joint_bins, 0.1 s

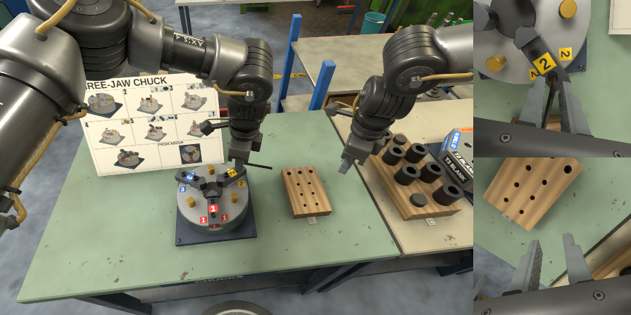R joints 113 37 -124 115 -65 8 -75, 479 -281 170, 0 0 -100, 86 -50 0, 26. L joints 104 -7 -115 87 -67 15 81, 500 -12 149, 1 6 -100, 98 -20 0, 18. Torso joints 838. Base. Camera 126 -2 647, 62 0 -78, -1 -100 0

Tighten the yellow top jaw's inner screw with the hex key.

128 128 128 128 128 128 128 60 128 128 128 127 128 128 128 42 128 128 128 128
